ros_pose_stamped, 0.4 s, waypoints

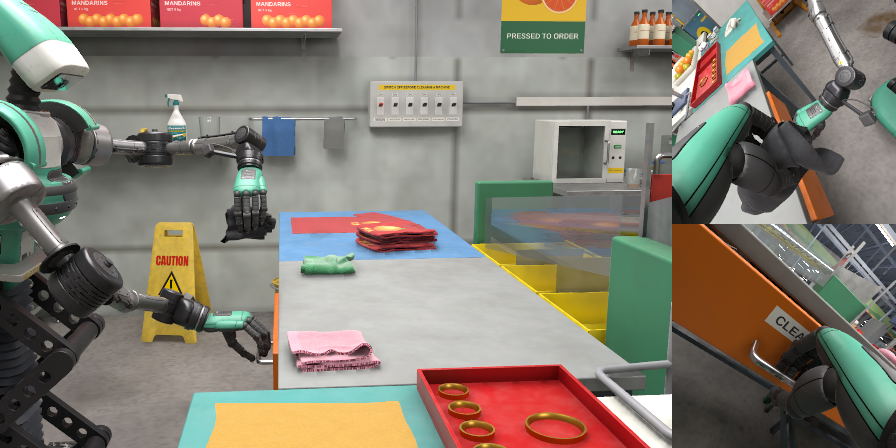R 511 10 692, 50 -1 -86, 86 1 50, 17, tips 15 31 124, 21 64 125, 4 63 126, -12 64 122, -28 65 109. L 479 153 956, -1 0 -100, 0 100 0, 21, tips 16 -27 125, 21 -63 126, 4 -63 125, -13 -57 122, -28 -58 110. Base. Camera 576 -1490 1240, 7 98 -17, 100 -7 0
right_pose: {position: {x: 0.5105, y: 0.0103, z: 0.6923}, orientation: {x: 0.680, y: 0.685, z: 0.180, w: 0.189}}
right_gripper: {position: 0.0171}
right_thumb: {thumb_x: 0.0150, thumb_y: 0.0312, thumb_z: 0.1241}
right_index: {index_x: 0.0210, index_y: 0.0638, index_z: 0.1250}
right_middle: {middle_x: 0.0040, middle_y: 0.0628, middle_z: 0.1256}
right_ring: {ring_x: -0.0124, ring_y: 0.0637, ring_z: 0.1217}
right_little: {little_x: -0.0279, little_y: 0.0654, little_z: 0.1094}
left_pose: {position: {x: 0.4786, y: 0.1529, z: 0.9557}, orientation: {x: 0.000, y: -1.000, z: 0.001, w: 0.005}}
left_gripper: {position: 0.0210}
left_thumb: {thumb_x: 0.0160, thumb_y: -0.0270, thumb_z: 0.1249}
left_index: {index_x: 0.0210, index_y: -0.0626, index_z: 0.1258}
left_middle: {middle_x: 0.0038, middle_y: -0.0633, middle_z: 0.1252}
left_ring: {ring_x: -0.0126, ring_y: -0.0575, ring_z: 0.1217}
left_little: {little_x: -0.0281, little_y: -0.0585, little_z: 0.1095}
base: {forward: 0.0000, left: 0.0000, turn_left: 0.000}

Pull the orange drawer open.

right_pose: {position: {x: 0.5103, y: 0.0102, z: 0.6921}, orientation: {x: 0.680, y: 0.685, z: 0.180, w: 0.189}}
right_gripper: {position: 0.0103}
right_thumb: {thumb_x: 0.0151, thumb_y: 0.0367, thumb_z: 0.1242}
right_index: {index_x: 0.0210, index_y: 0.0634, index_z: 0.1250}
right_middle: {middle_x: 0.0040, middle_y: 0.0610, middle_z: 0.1255}
right_ring: {ring_x: -0.0124, ring_y: 0.0647, ring_z: 0.1217}
right_little: {little_x: -0.0271, little_y: 0.0553, little_z: 0.1094}
left_pose: {position: {x: 0.4787, y: 0.1527, z: 0.9553}, orientation: {x: 0.000, y: -1.000, z: 0.001, w: 0.005}}
left_gripper: {position: 0.0060}
left_thumb: {thumb_x: 0.0149, thumb_y: -0.0301, thumb_z: 0.1245}
left_index: {index_x: 0.0209, index_y: -0.0598, index_z: 0.1247}
left_middle: {middle_x: 0.0039, middle_y: -0.0626, middle_z: 0.1247}
left_ring: {ring_x: -0.0123, ring_y: -0.0567, ring_z: 0.1216}
left_little: {little_x: -0.0279, little_y: -0.0587, little_z: 0.1095}
base: {forward: 0.0005, left: 0.0000, turn_left: 0.000}
